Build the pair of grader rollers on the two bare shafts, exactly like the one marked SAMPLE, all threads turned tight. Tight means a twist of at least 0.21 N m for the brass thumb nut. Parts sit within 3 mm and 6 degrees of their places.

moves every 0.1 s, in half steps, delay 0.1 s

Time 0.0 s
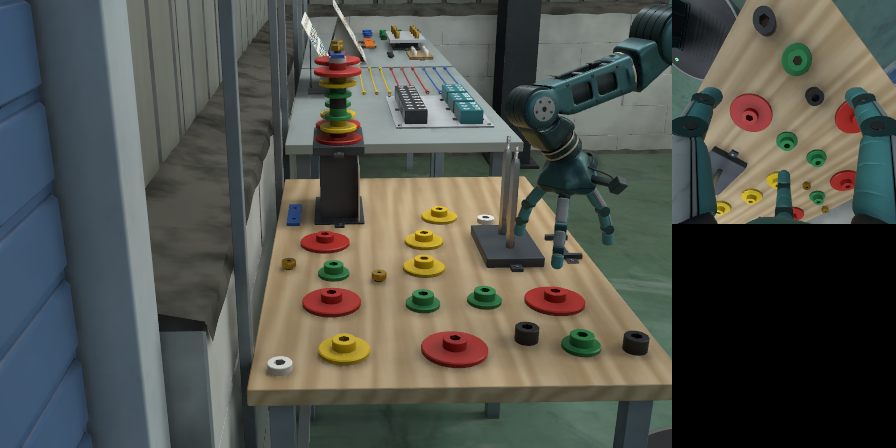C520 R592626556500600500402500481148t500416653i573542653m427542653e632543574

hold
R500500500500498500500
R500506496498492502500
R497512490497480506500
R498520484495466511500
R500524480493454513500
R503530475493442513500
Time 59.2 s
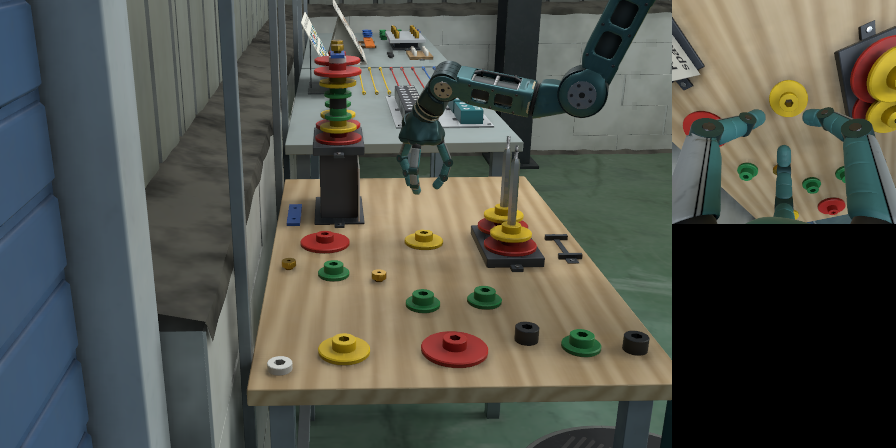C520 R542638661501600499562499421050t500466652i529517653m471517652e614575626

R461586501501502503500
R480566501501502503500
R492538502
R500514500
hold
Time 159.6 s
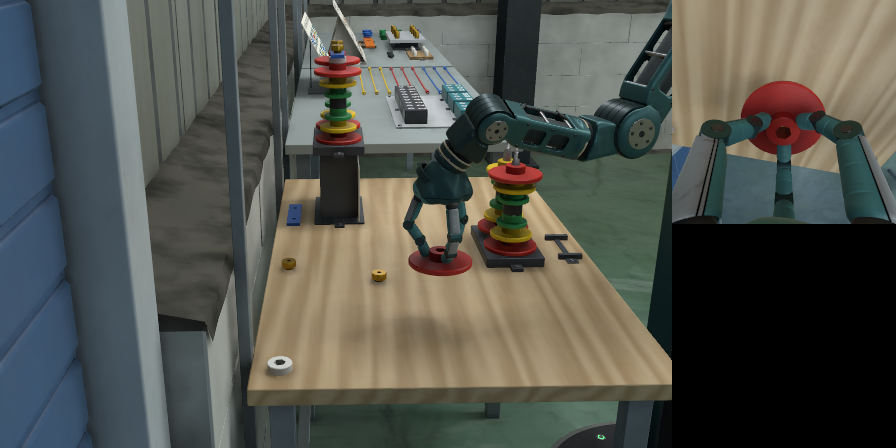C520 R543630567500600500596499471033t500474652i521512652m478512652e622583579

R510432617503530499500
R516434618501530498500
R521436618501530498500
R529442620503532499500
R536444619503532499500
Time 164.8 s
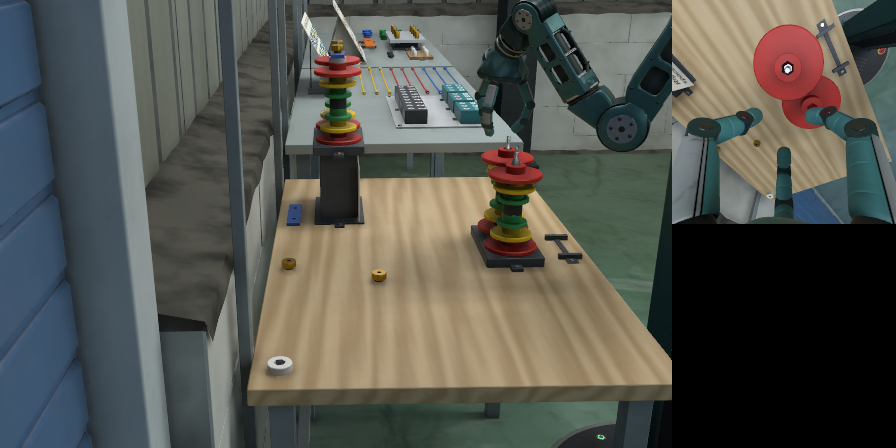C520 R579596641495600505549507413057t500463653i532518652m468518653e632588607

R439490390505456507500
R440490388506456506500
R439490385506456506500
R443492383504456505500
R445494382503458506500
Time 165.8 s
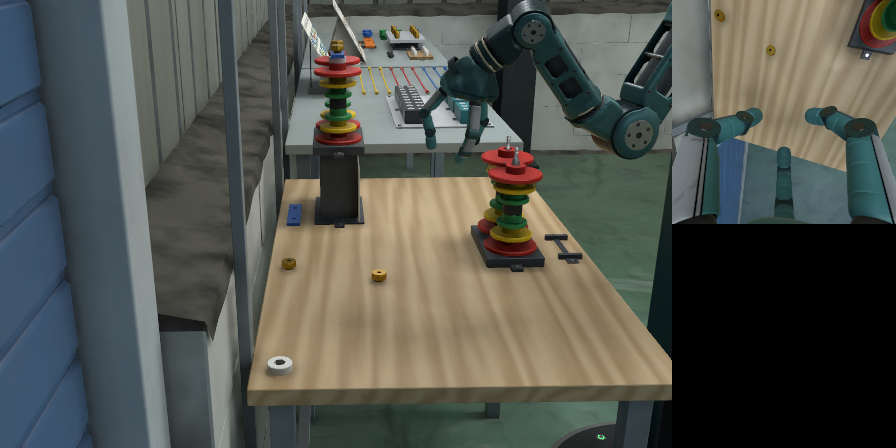C520 R548591579479598506594522473057t500463653i532518652m468518653e624585584

R461498379498468512500
R462498377495470513500
R463502378492470514500
R466502377492470514500
R468502378494470515500
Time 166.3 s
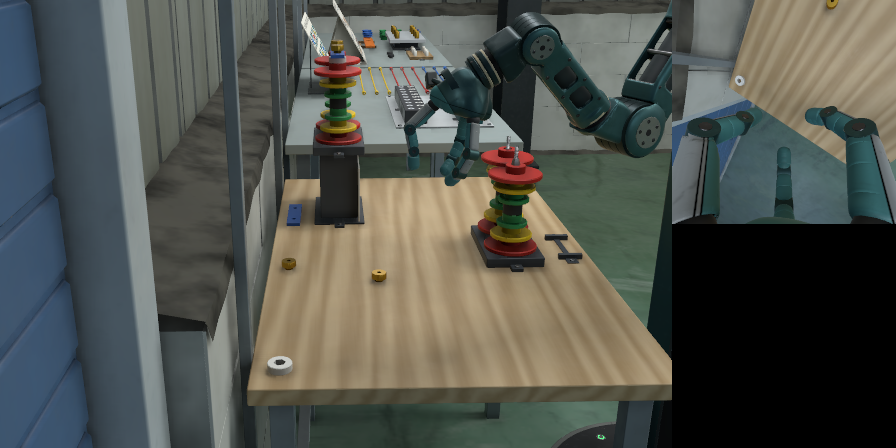C520 R537592543467594494594533502057t500463653i532518652m468518653e621580571

R468504378494468515500
R468504378495468513500
R468504383495470513500
R472504405495474513500
R480504435495482509500
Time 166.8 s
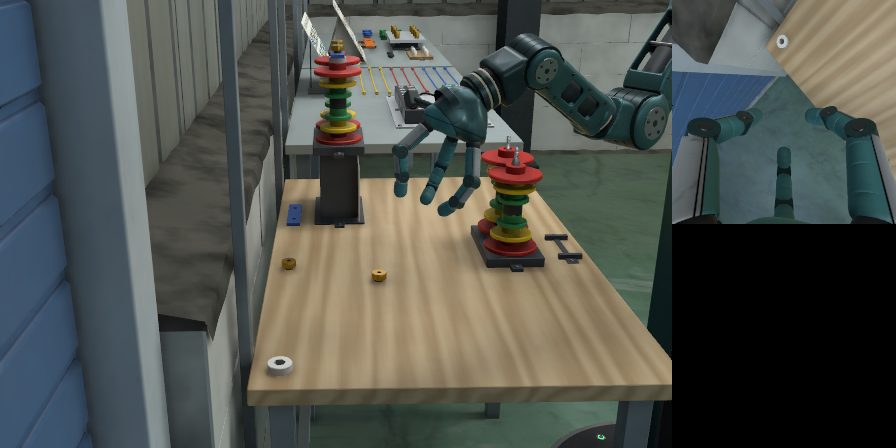C520 R530592514461590483587543524057t500463653i532518652m468518653e618575563

R488502467497490505500
R496500491
hold
hold
hold
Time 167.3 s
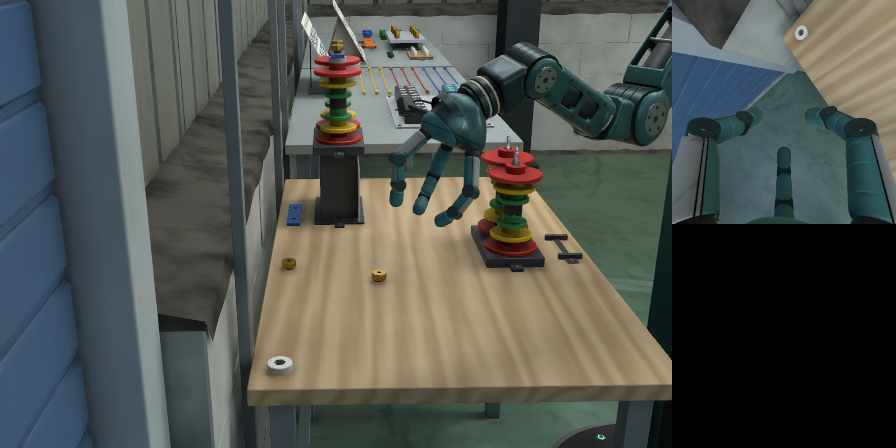C520 R528593507459589479584546529057t500463653i532518652m468518653e617573560

hold
B502500496
B508500483
R497500501 B517499463
B524499441
R491506500 B529498427
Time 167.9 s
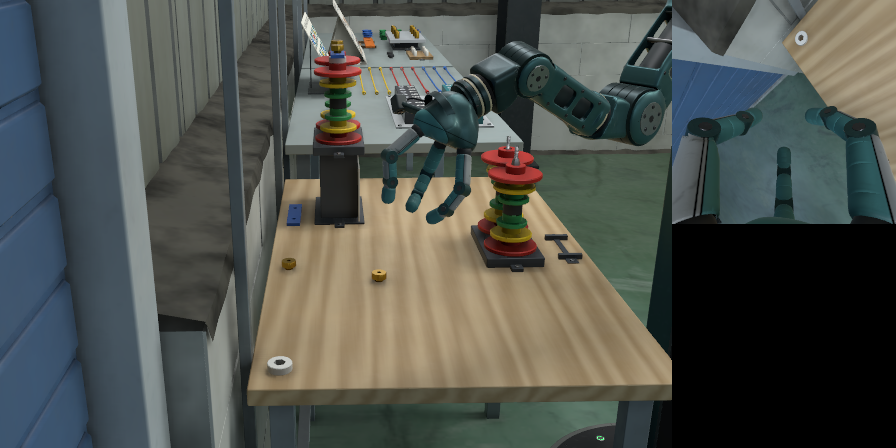C520 R520592512457588481585546525057t500463653i532518652m468518653e609573560

B531497421
B530497423
B525497435
B517498453
B509498474
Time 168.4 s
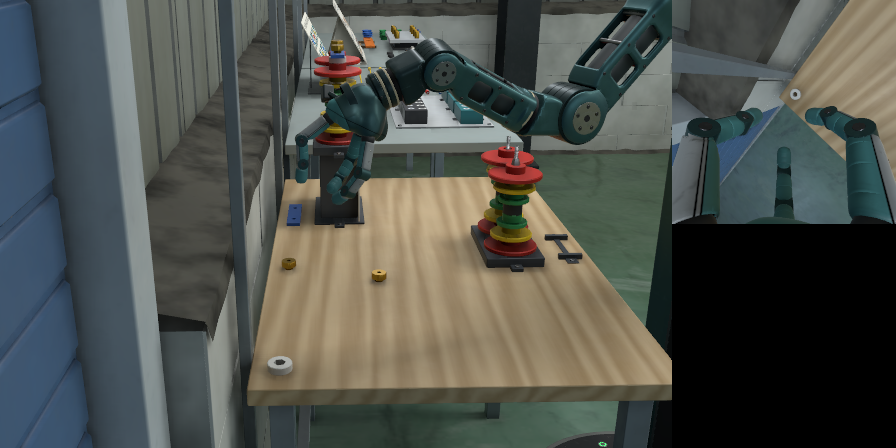C520 R491593540455589491589546506057t500463653i532518652m468518653e590573568

R507496497
R507496495
hold
hold
hold
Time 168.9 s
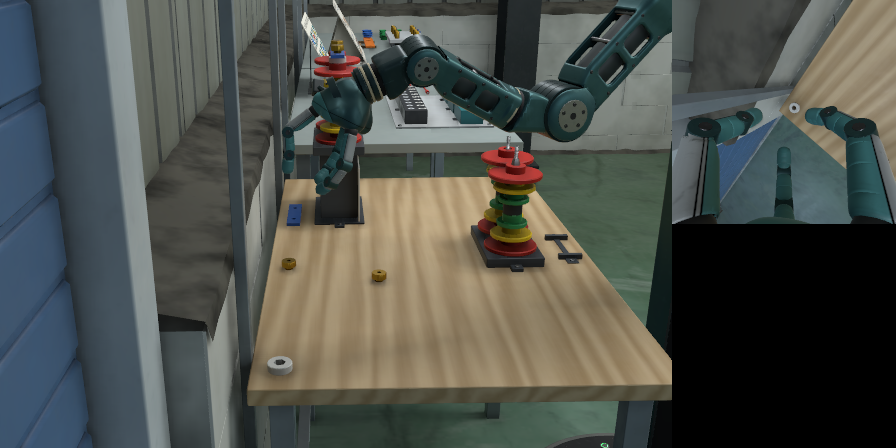C520 R489592545454589492589546503057t500463653i532518652m468518653e589573568

hold
hold
hold
R502500500 B500500500
R500508500e500508500
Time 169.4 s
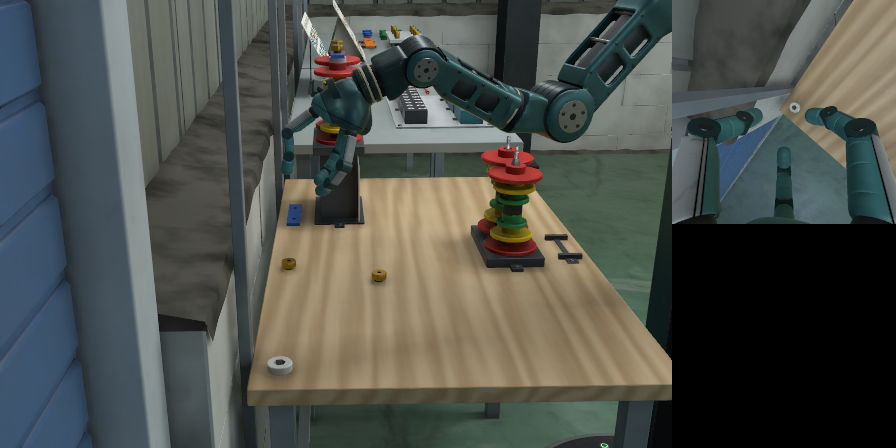C520 R489593544454589492589546503057t500463653i532518652m468518653e589573568

R498518500e500518500
R498528500e500528500
R500534500e500536500
R502544500e502542500
R500552500e504544501
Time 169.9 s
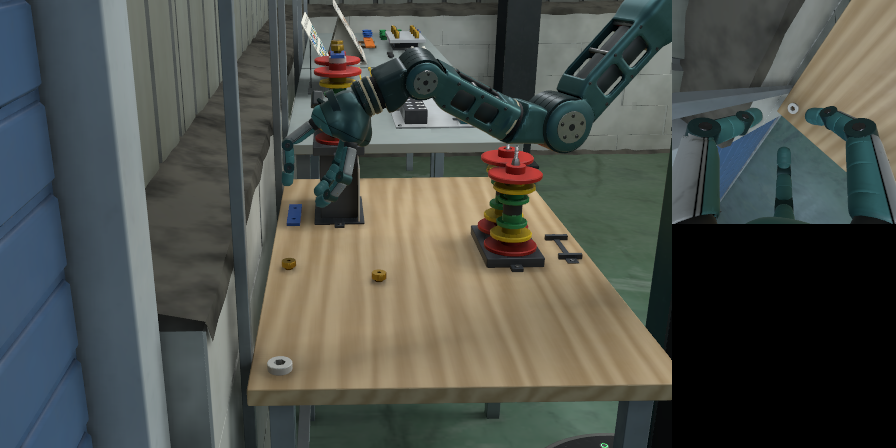C520 R489600544454589492589546503057t500463653i532518652m468518653e590581568

R500548500e502542500
R500544500e500542500
R500540500e500542500
R500542500e500542500
R500542500e500542500
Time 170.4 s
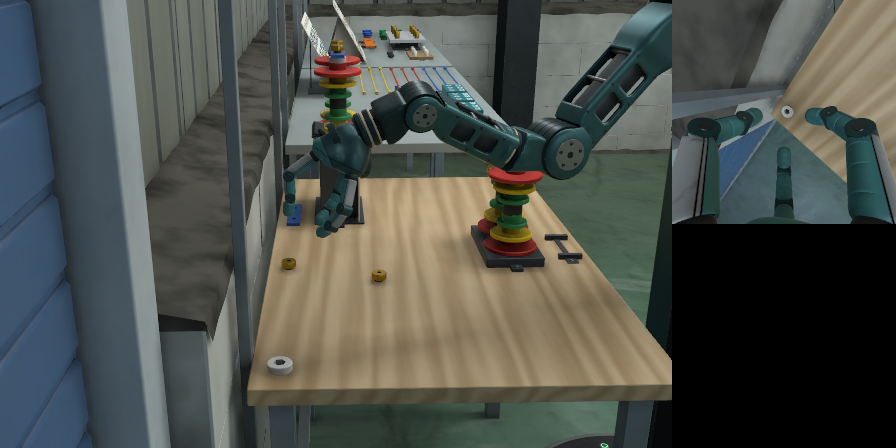C520 R489612544454589492589546503057t500463653i532518652m468518653e590592568

R500540500e500542500
R500542500e500542500
R500540500e500542500
R500542500e500542500
R500542500e500542500
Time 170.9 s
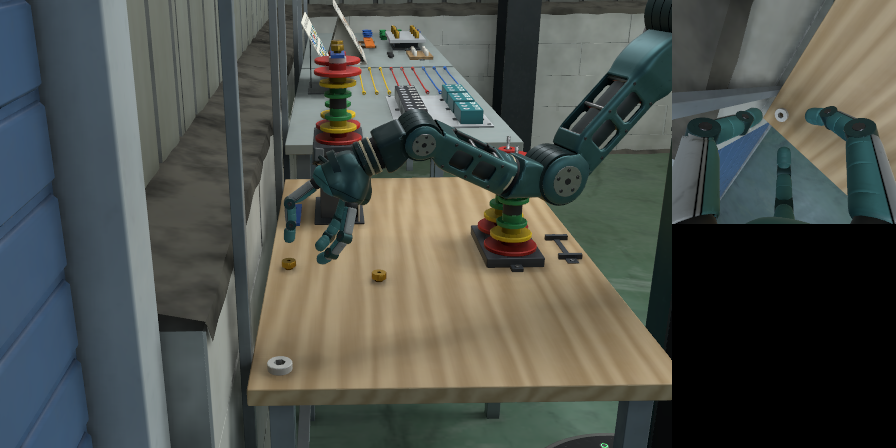C520 R489623544454589492589546503057t500463653i532518652m468518653e590603568

R500542500e500542500
R500542500e500542500
R500542500e500542500
R500540500e500542500
R502542500e500542500
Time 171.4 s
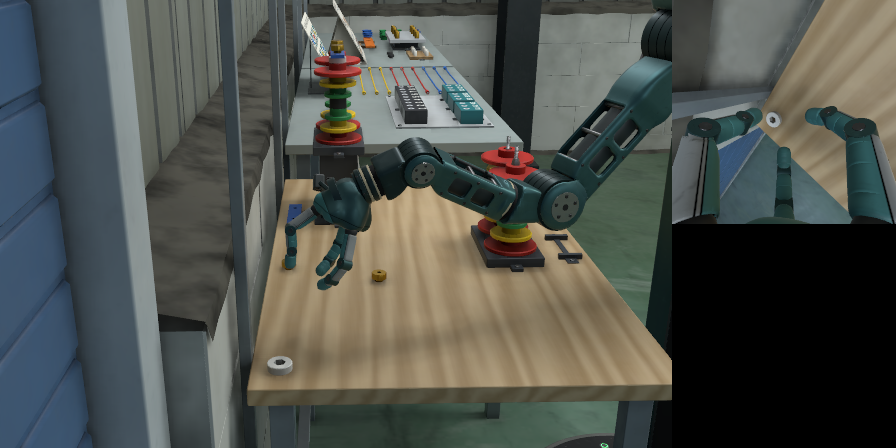C520 R489633544454589492589546503057t500463653i532518652m468518653e590612568

R500542500e500542500
R500542500e500542500
R500540500e500542500
R500538500e500542500
R500534500e498540500
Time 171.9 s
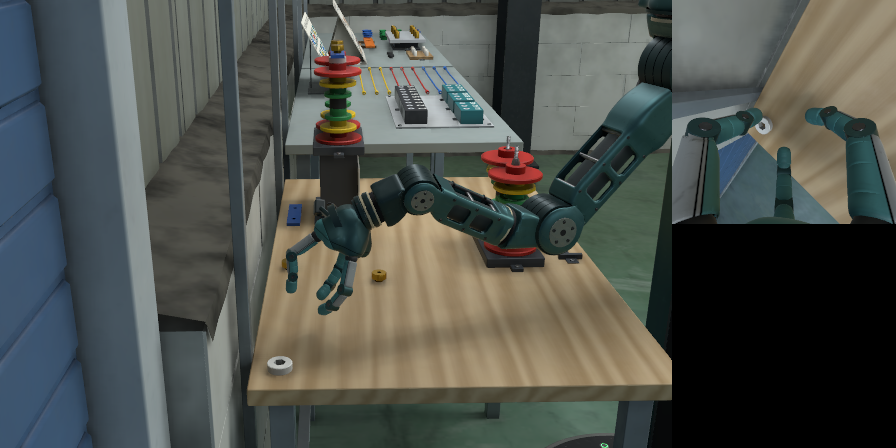C520 R489645544454589492589546503057t500463653i532518652m468518653e590626568

R500524500e496534499
R500514500e498522500
hold
hold
hold
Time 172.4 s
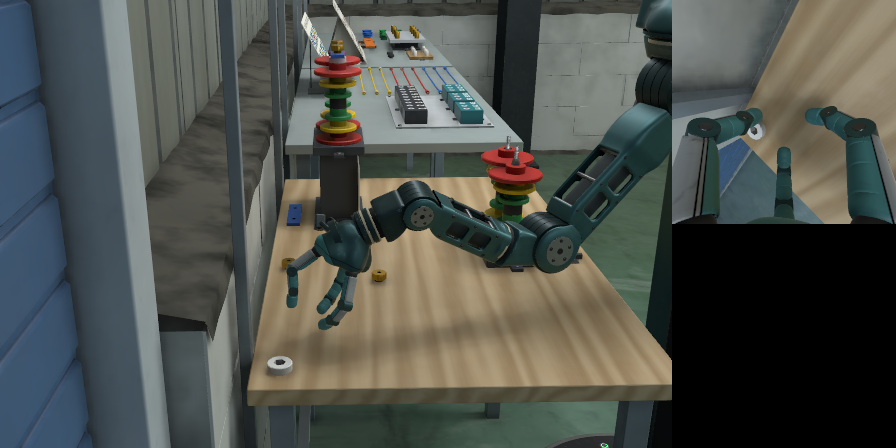C520 R489650544454589492589546503057t500463653i532518652m468518653e589631568

hold
R501502496500500502500
R500502492499498504500
R500500482501496506500
R499500475503494507500
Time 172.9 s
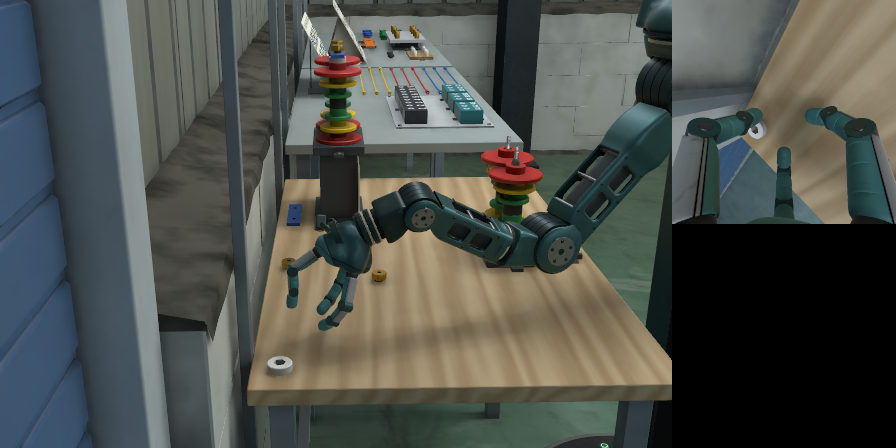C520 R489650543453588491588548504057t500463653i532518652m468518653e590631568

R496500471505494507500
R494502468505494507500
R494500468505492507500
R494500470505492505500
R490500469505492505500
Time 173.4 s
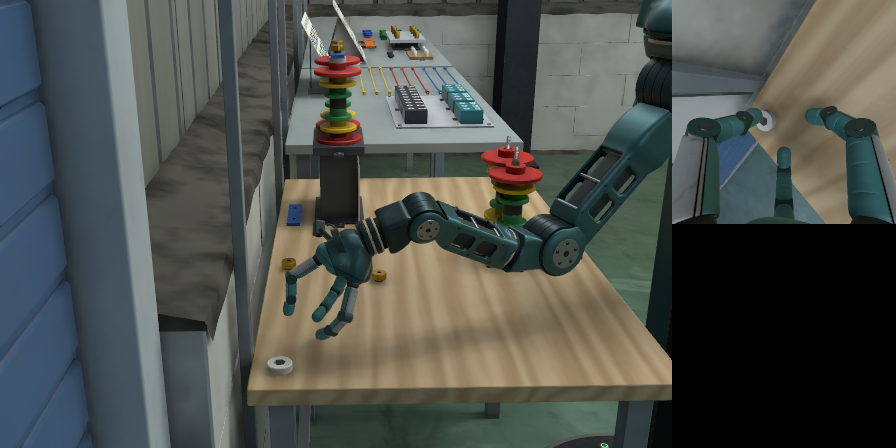C520 R487650535448585492584553511057t500463653i532518652m468518653e590630564

R487504471503492505500
R485506473504492503500
R481506472502492502500
R478506475501492504500
R478506479501494504500
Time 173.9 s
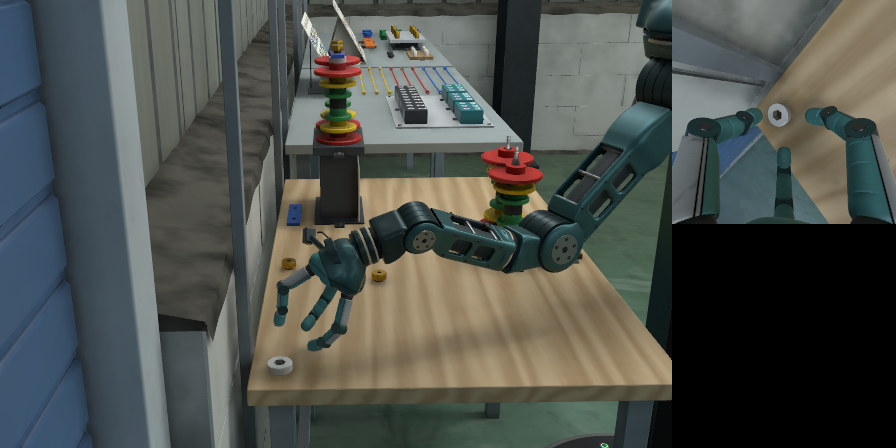C520 R483651527446584491582555519057t500463653i532518652m468518653e587626561

R479504484501494504500
R484502489499496504500
R493500497499498504500
hold
hold
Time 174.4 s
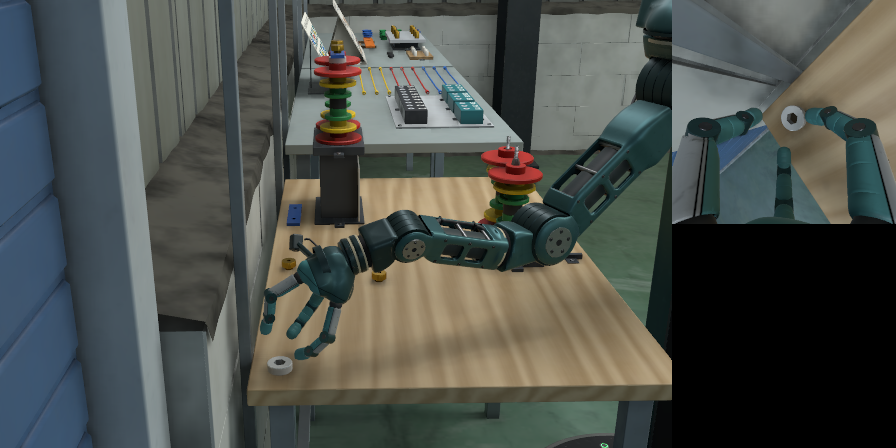C520 R479652524444582489579557522057t500463653i532518652m468518653e585624560

R500500500
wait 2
R498502498
R498502498502498500500
R499502496
R498504498502500500500
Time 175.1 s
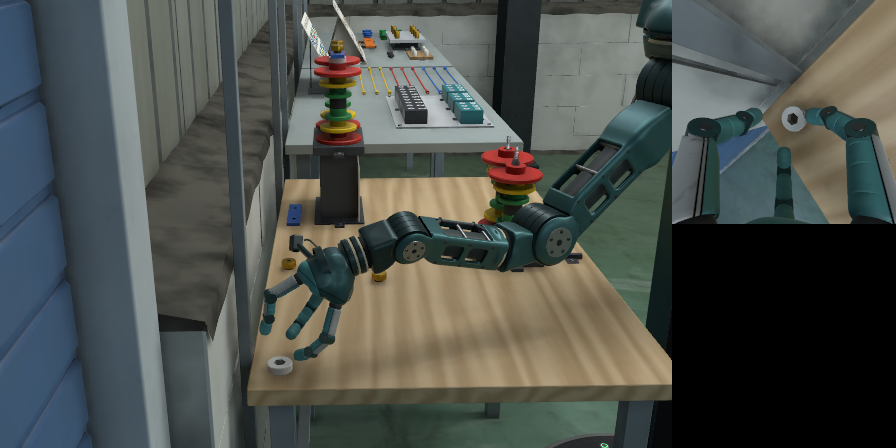C520 R479652524443582489579557523057t500463653i532518652m468518653e585624560

R498504498
R498502498
hold
R498502500
R496502499498500498500
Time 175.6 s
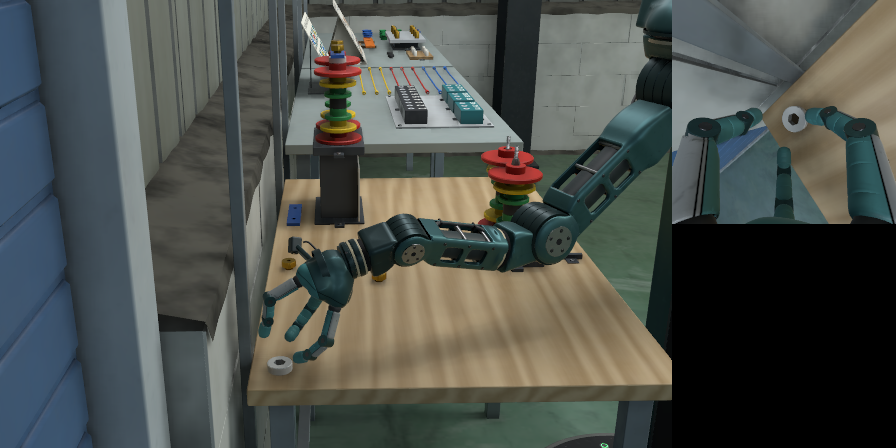C520 R478653523443582490579557523057t500463653i532518652m468518653e585623560

R496502501
R496502501498500500500
R496506501
R496506501
R494508501
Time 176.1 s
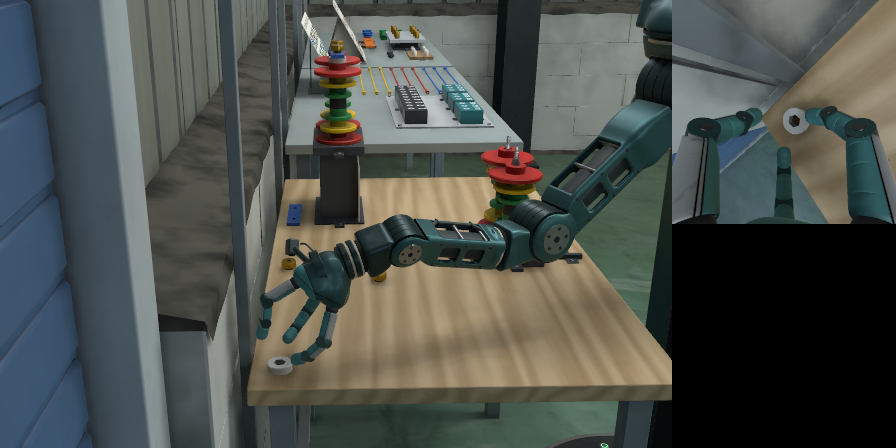C520 R477654524444582489579557523057t500463653i532518652m468518653e584622560

R492512500
R488518500
R486522497
R484520497
R488518498t500503500i498499500m502499500
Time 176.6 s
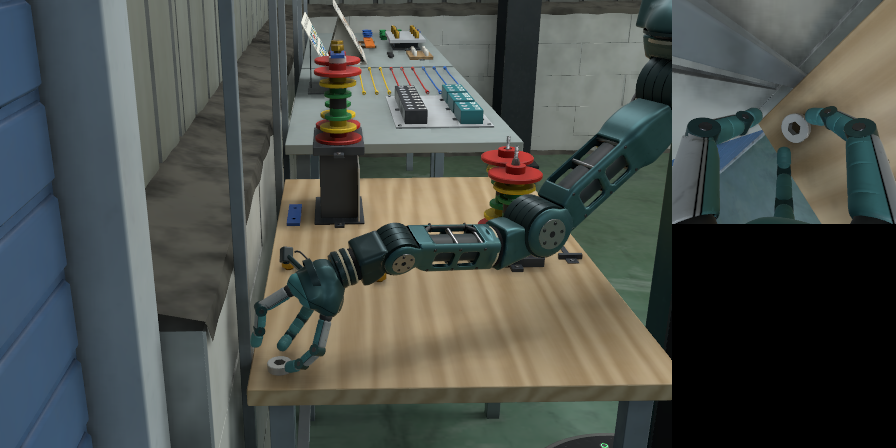C520 R474658523444582489579557523057t500463653i532518652m468518653e581618559

R494510499t500505500i496497500m504497500
R500506500t500505500
R500502500t500505500i496497500m504497500
Rt500505500i496497500m504497500
Rt500505500i496497500m504497500
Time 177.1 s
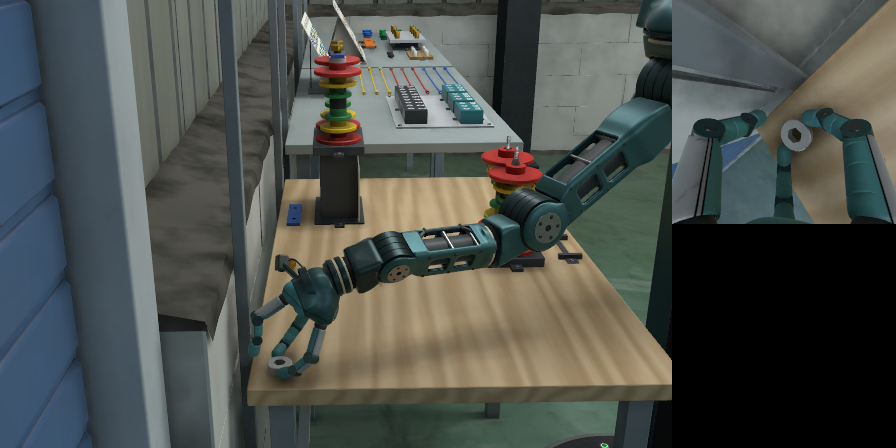C520 R473660523444582489579557523046t500469653i528516653m473516653e580617559

Rt500502499i496498499m504498499
Rt500504498i492495497m508495497
Rt500508496i487492494m513492494
R502496498i487492494
R506492499
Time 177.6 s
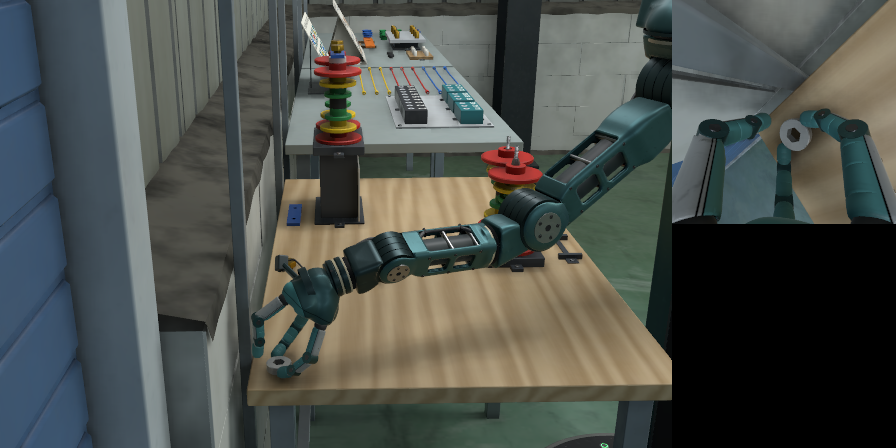C520 R473660523444582489579557523037t500478650i526515652m474515652e580617559

R508486502t500501500m513493495
R511482504
R517474505500502502500
R523472509
R530476514499504504500
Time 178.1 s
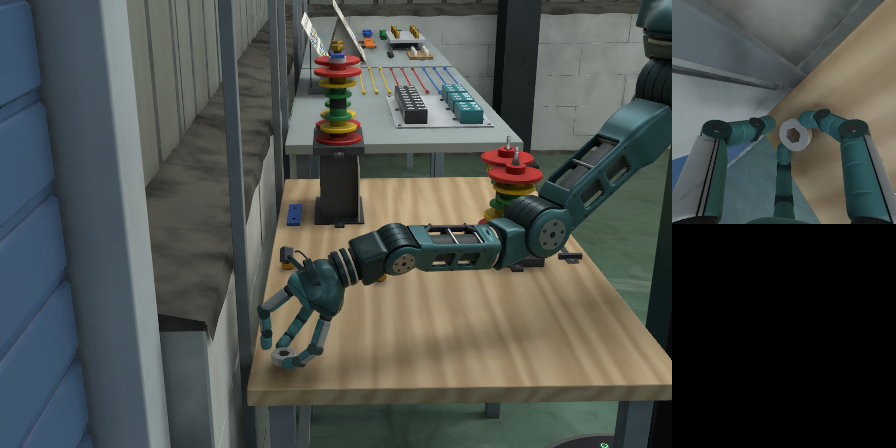C520 R476656524444582489579557522036t500480649i525515652m474515652e583621560

R533482521499508504500
R533490527502512502500
R528492532502514500500
R528496534502516498500
R526498536503520496500
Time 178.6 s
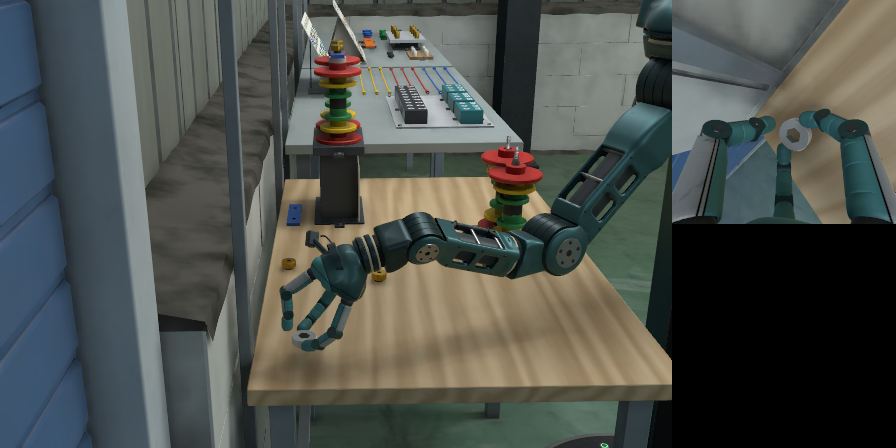C520 R484652530441580494579559516036t500480649i525515652m474515652e591630562

R523500537501524494500
R523504537500524492500
R521508537499526494500
R519514536501528496500
R515520536500528500500
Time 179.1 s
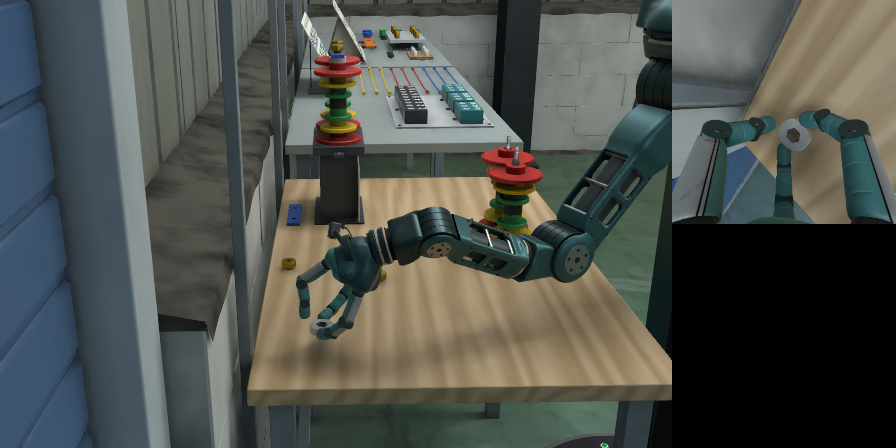C520 R491653541445583507583555497036t500480649i525515652m474515652e595633563

R514522533500528502500
R509520528501524504500
R504514519501516504500
R504508511502508502500
hold
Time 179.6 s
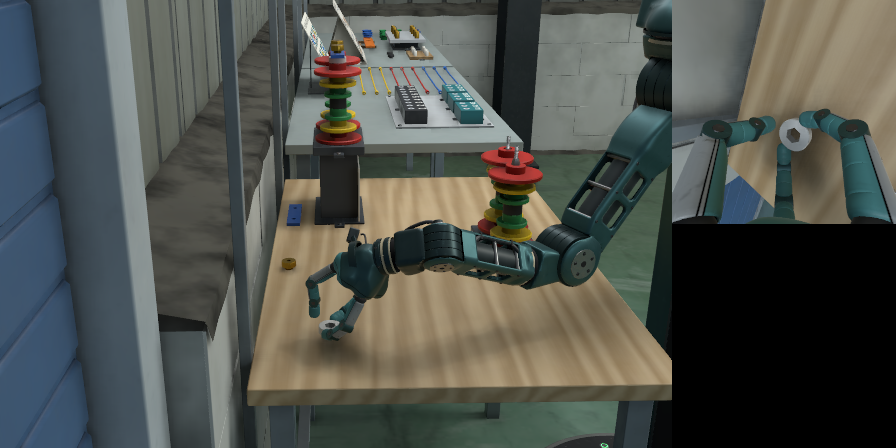C520 R494657549445582518580557480036t500480649i525515652m474515652e597635563

hold
hold
R498508498
R498514498
R500514500
R502510500
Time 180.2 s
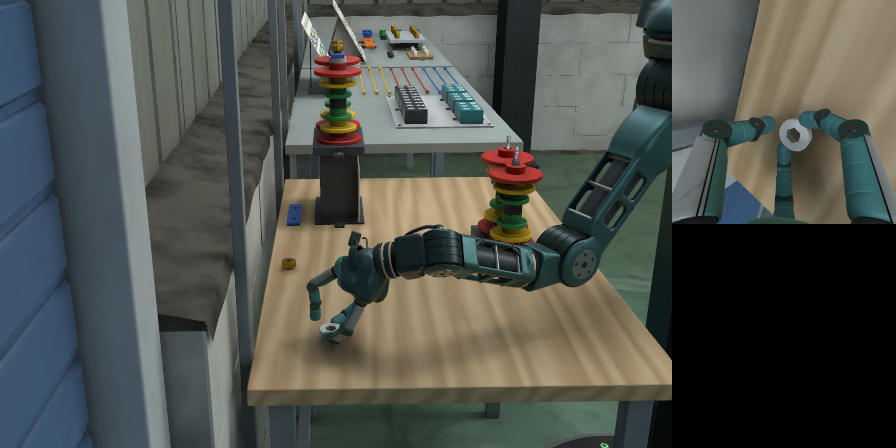C520 R494659549445582519579558480036t500480649i525515652m474515652e597635563

R500506500
R500502500
Rt500496501i492496497m508495497
Rt500489502i501500499m500500499
Rt500484503i506504500m494503500
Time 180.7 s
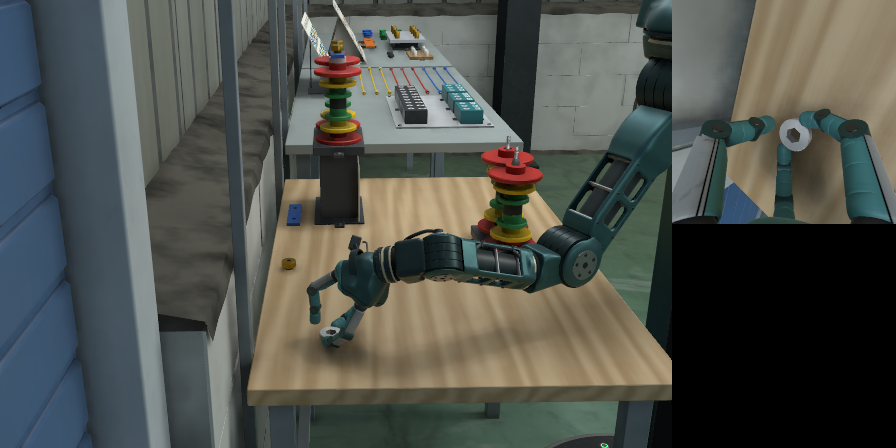C520 R494660549445582519579557480040t500476650i526515652m474515652e597635563

Ri507504501m493504501
Ri506504501m493504500
Ri503502501
Ri501500500m496502500
R500500500m497502501
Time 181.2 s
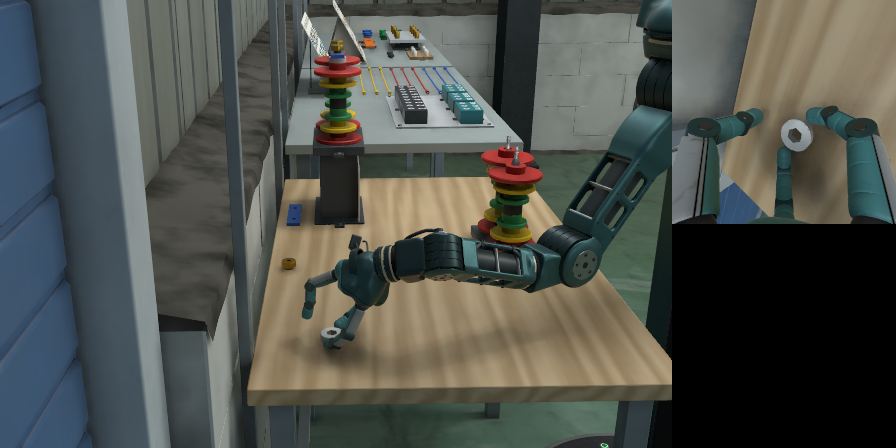C520 R494660549445582519579558480057t500463652i533519653m468518652e597635563

R500498500
R500496500t500499500i499500500
R500492500m498501501
R500488500t500502500i498499500m501499500
R500484500t500502500i497499499m503498499
R500482500t500505499i493496498m508495498
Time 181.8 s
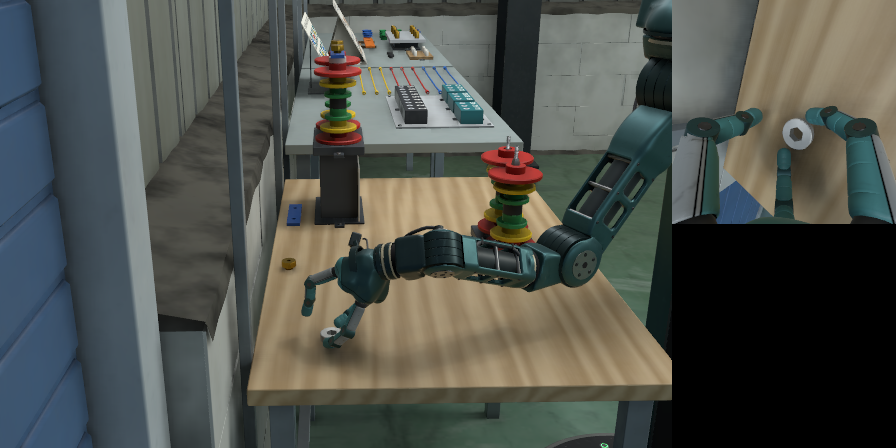C520 R494658549446582519580557480058t500464652i532518652m466519653e597635563

R500480500t500502500i498499500m504498500
R500482500498502498500t500503499i496498499m504498499
R498486500497504493500t500499501i502501501m499500501
R498490502494504491500t500499501
R500494502492504488500i502501501
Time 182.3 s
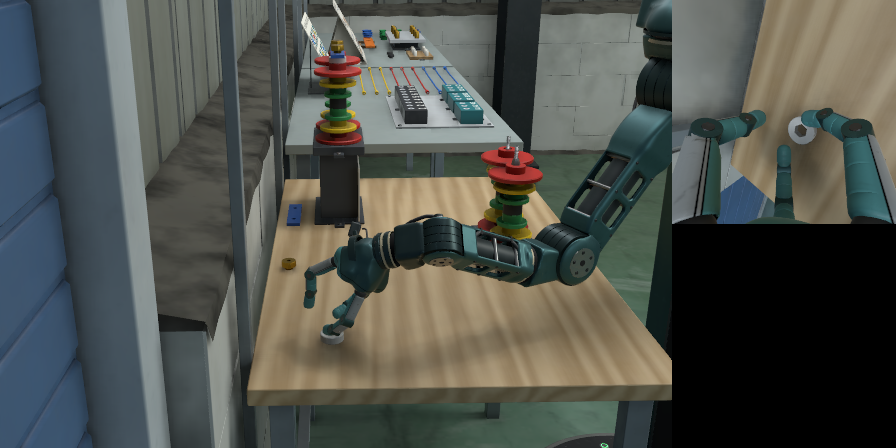C520 R494654549448584518581555478049t500467652i528516652m471516652e595633562

R500496502493506484500
R500498502493506484500
R500500500493506482500
R500500500493506482500
R500498500493506482500
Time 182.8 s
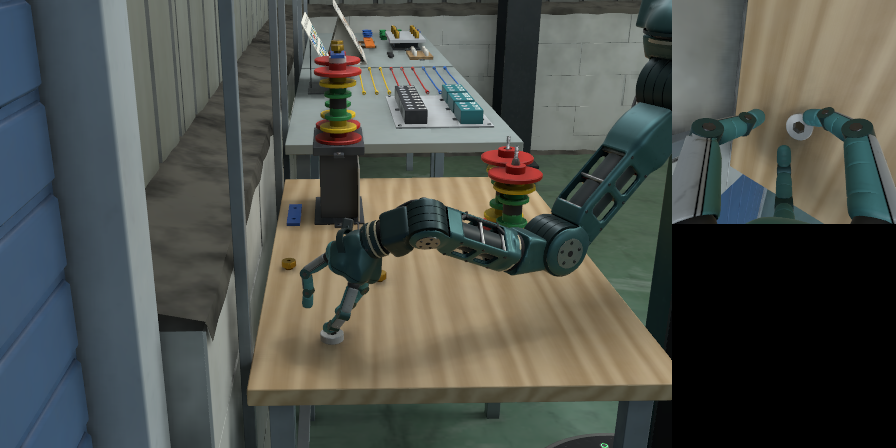C520 R494654549462591515586541471051t500466653i529517652m471517653e588627561

R502498500494506480500
R502496500492506478500
R502496500492506478500
R502496498490504476500
R500496498489504473500
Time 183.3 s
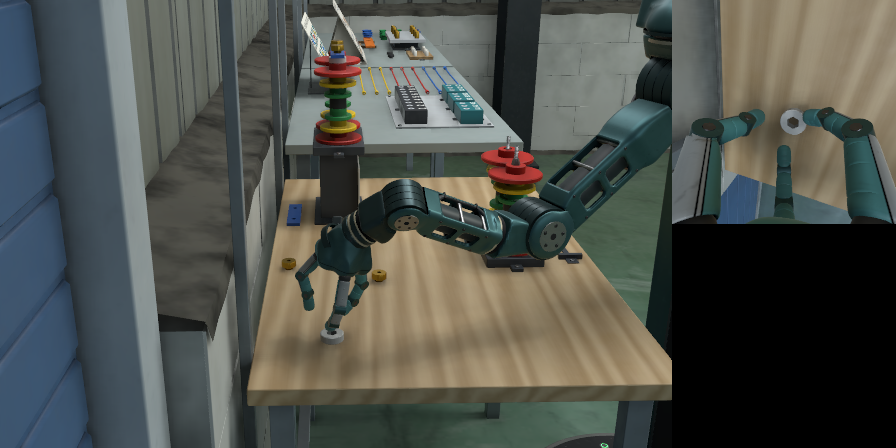C520 R495653549480597510590522464051t500466653i529517652m471517653e580618560

R500494500487504473500
R500494500488504477500
R502494500491504484500
hold
R500498500496500497500
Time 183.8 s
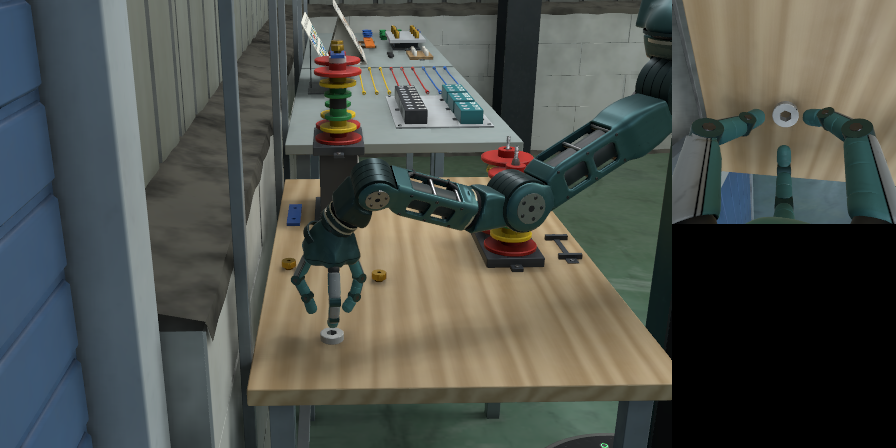C520 R496652548499600501591501460051t500466653i529517652m471517653e573609561

hold
R500500500500500500500
R500502500
R500510500
R500520500t500502500i498499500m502499500
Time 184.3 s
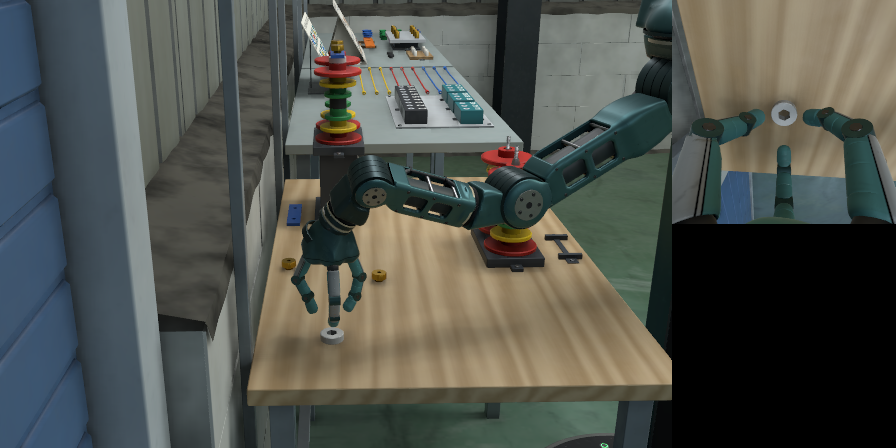C520 R496652548500600500591500459051t500466653i529517652m471517653e573608562

R500532500t500504499i495497499m505497499
R500536500t500502500i498499500m502499500
R500536500t500505500i496498500m504498500
R500532498i497498500m504498500
R500518498t500505500i496498500
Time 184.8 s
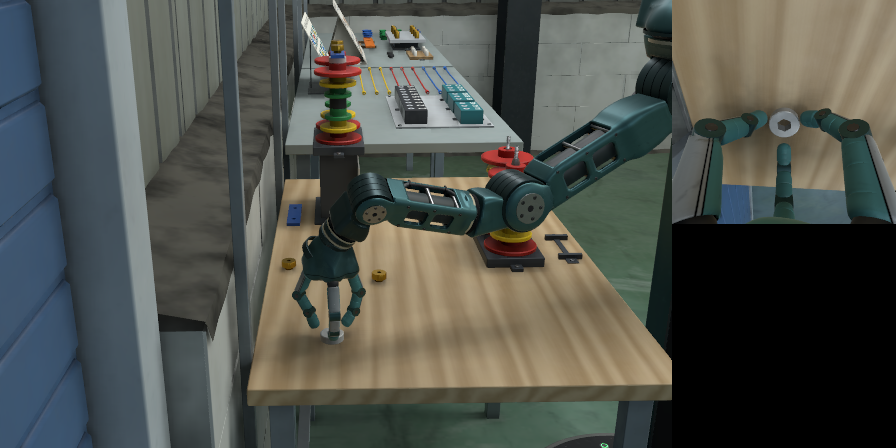C520 R496661548500600500591500459042t500471652i526515652m474515652e574610562

R500506500t500505500i496498500m504498500
Rt500502500i499500500m504498500
Rt500503499i496498499m504498499
Rt500508497i490494496m510494496
Rt500511495i486492493m514492493
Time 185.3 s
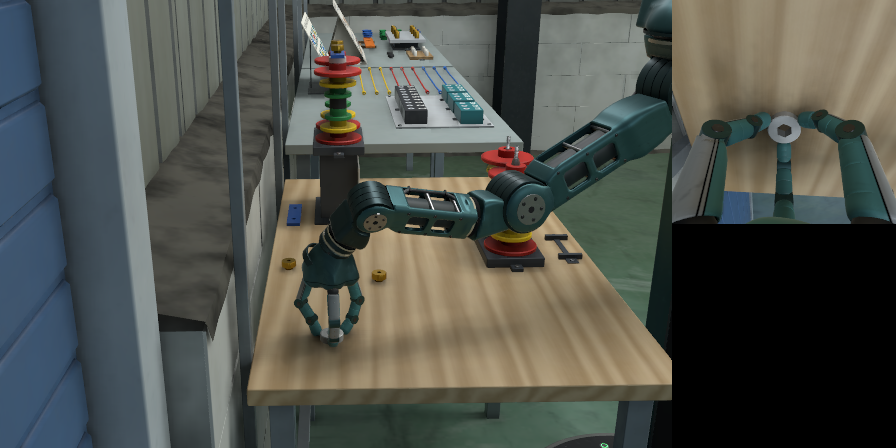C520 R496662548500600500591500459036t500474653i523514652m477513653e574610562

Rt500509496i489494495m511494495
R502496500
R503476505
R507456516
R521452551500504500500
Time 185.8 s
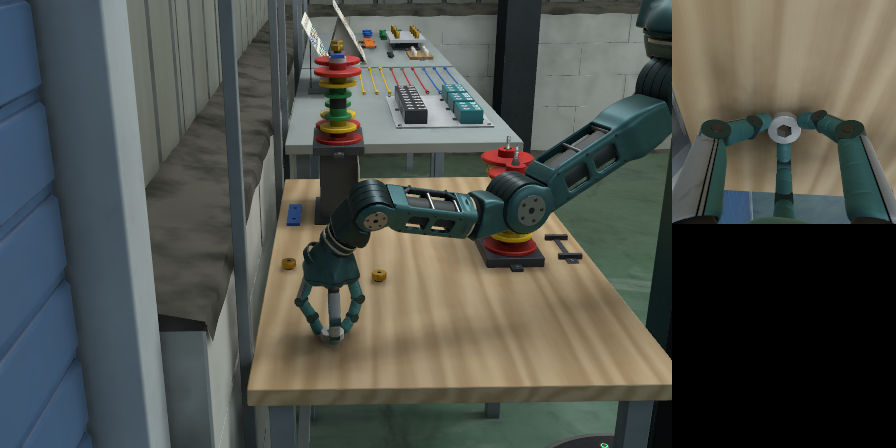C520 R496659549500600500591500460034t500475652i522513652m478513652e574611563

R538464589500510500500m511494495
R548478611500514500500t500510496i487493494m513493494
R550492620500516498500t500511496i486492494m515492493
R552500622500516498500t500512495i485491493
R550500618500518498500
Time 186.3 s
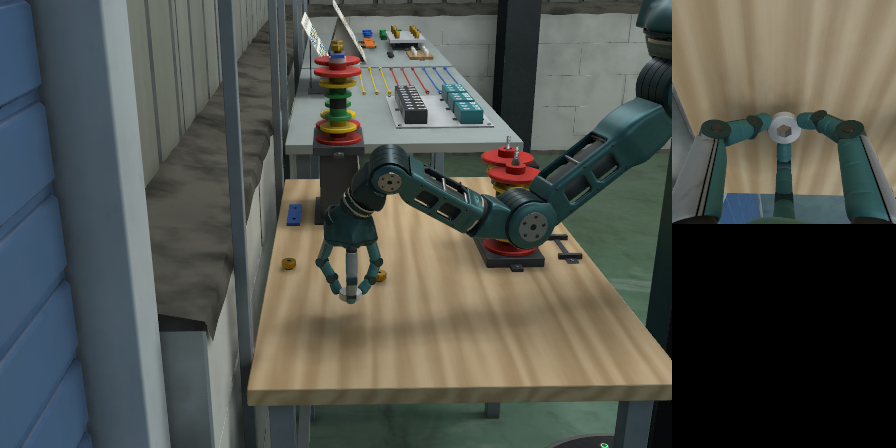C520 R507652574499600500587500450034t500475652i522513652m478512652e582625577

R542500596500516498500
R529500569500512498500
R515502538
hold
hold
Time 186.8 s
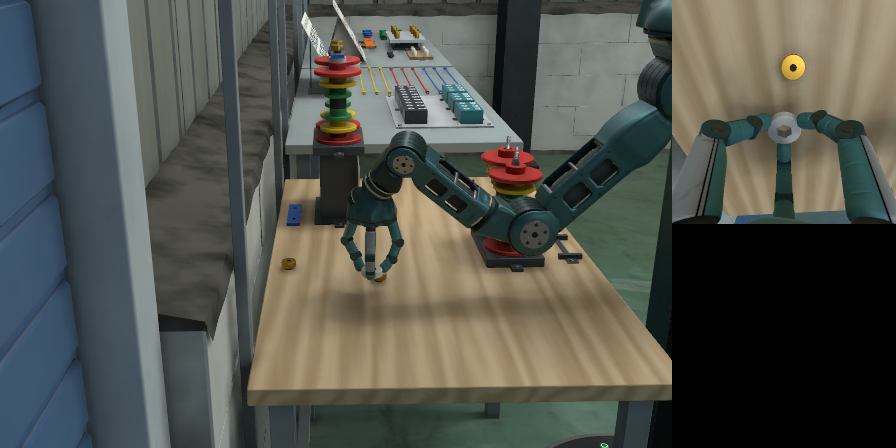C520 R515652593500600499581500442034t500475652i522513652m478513652e585629584

hold
hold
R500494500
R500486500e502488498
R500476500e502476498
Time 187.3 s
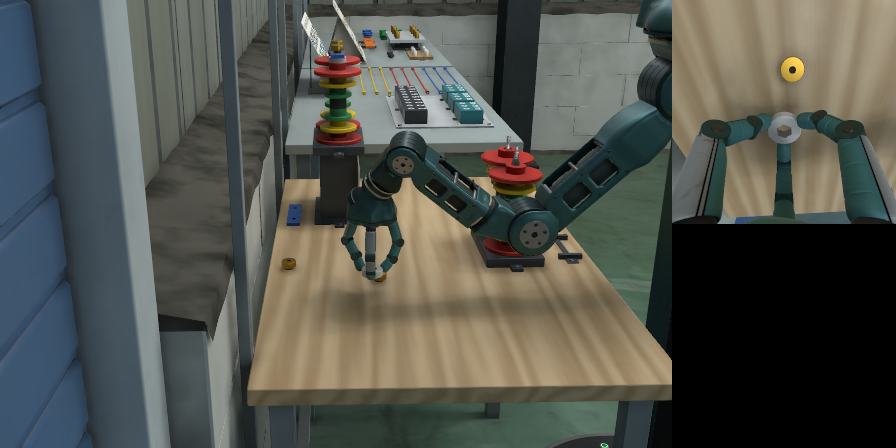C520 R515652593500600500581500442034t500475652i522513652m478513652e585628584

R500468500e502466498
R502462500e502462500
R500454500e500456500
R500446500e496454499
R500450500e496456499
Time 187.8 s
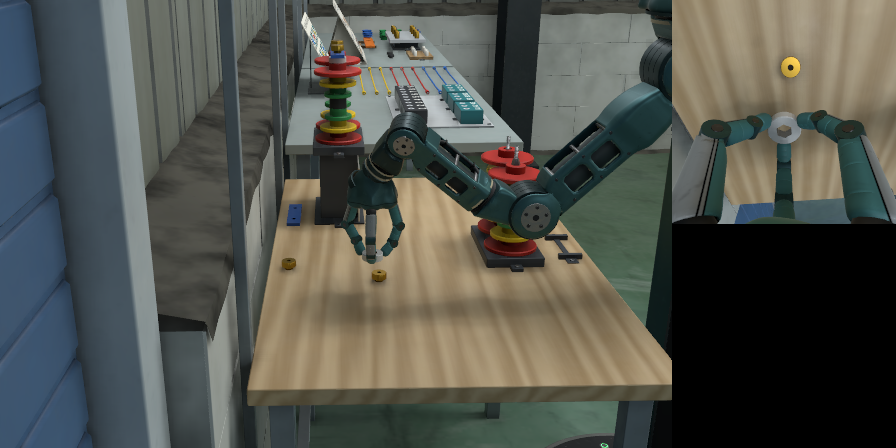C520 R515641593500600500581500442034t500475652i522513652m478513652e585617584

R500456500e500460500
R500460500e500460500
R500460500e502460498
R500460500m516492492e502458498
R500458500e500458498
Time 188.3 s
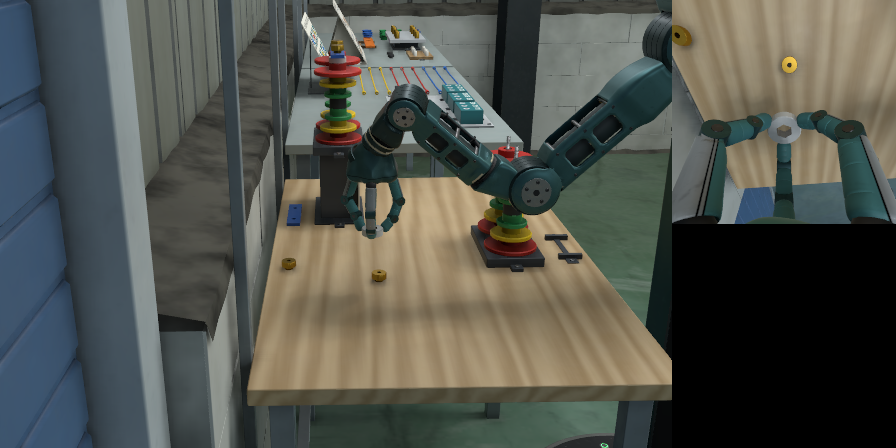C520 R515630593500600500581500442034t500475652i522513652m478513652e585606584

R500458500e500458500
R500456500e500458500
R500458500t500509496i487493494m513493494e500458498
R500456500t500507498i490494496m510495496e500458500
R500460500e500460498
